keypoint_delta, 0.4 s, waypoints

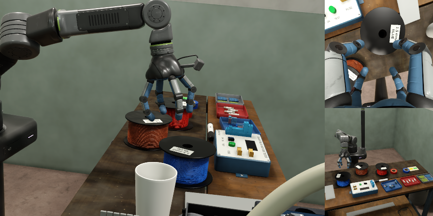R 45 280 955, 22 97 -10, -91 17 -37, 89, tips 0 -53 147, 52 0 147, 0 52 147, -52 0 146. Camera 441, 2 27 96, 100 -9 0

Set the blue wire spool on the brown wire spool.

R509514489563477515471514470t500472500i530500500m500530500r470500500
